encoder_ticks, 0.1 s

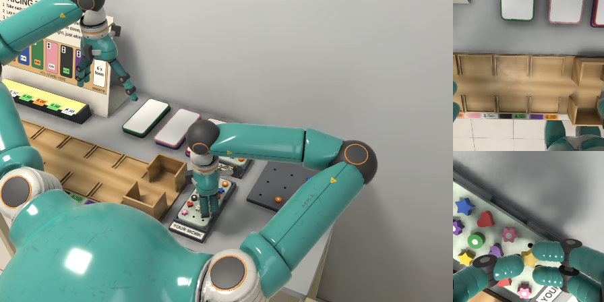R joints 134 55 -71 132 -74 89 70, 348 -44 47, 5 3 -100, -79 -61 -5, 6, tips 0 -12 129, 12 11 130, -12 10 130. L joints 159 88 -81 104 -55 115 -33, 427 266 245, 0 0 -100, 0 -100 0, 126, tips 0 75 145, 12 -74 147, -12 -74 147. Torso joints 259. Base. Camera -287 -416 928, 65 33 -69, 45 -89 0
3577,2674,1242,3554,1209,3056,2846,6,0,-12,129,12,11,130,-12,10,130,3855,3045,1123,3227,1418,3354,1676,126,0,75,145,12,-74,147,-12,-74,147,259,0,0,2048

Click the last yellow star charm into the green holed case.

3563,2670,1230,3562,1187,3047,2858,0,0,-11,128,12,8,129,-12,9,129,3856,3045,1123,3228,1419,3354,1676,126,0,75,145,12,-74,147,-12,-74,147,259,0,0,2048
